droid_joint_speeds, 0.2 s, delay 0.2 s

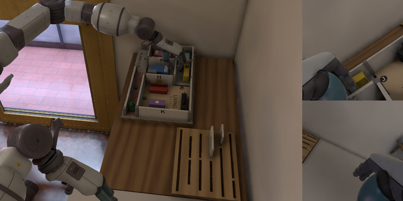R joints 124 43 -76 127 62 -98 81, 651 -74 250, 0 -1 -100, 100 -5 0, 119, tips 21 -14 152, 30 130 154, 6 130 155. L joints 139 95 -116 87 83 -34 6, 656 798 67, 16 5 -99, -97 -19 -17, 7, tips 21 -43 153, 30 -71 154, 5 -71 154. Torso joints 357. Base. Camera 947 -425 1042, -23 68 -70, 95 33 0

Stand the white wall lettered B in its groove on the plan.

[0.00, 0.00, 0.00, -0.01, 0.00, 0.00, 0.00, 0.00, 0.000, 0.000, 0.000, 0.000, 0.000, 0.000, 0.000, 0.000, 0.000, -0.03, -0.11, 0.17, 0.21, -0.33, -0.13, 0.47, 0.86, 0.000, 0.009, -0.001, 0.000, -0.007, 0.000, 0.000, -0.011, 0.000, 0.001, 0.000, 0.000, 0.00]
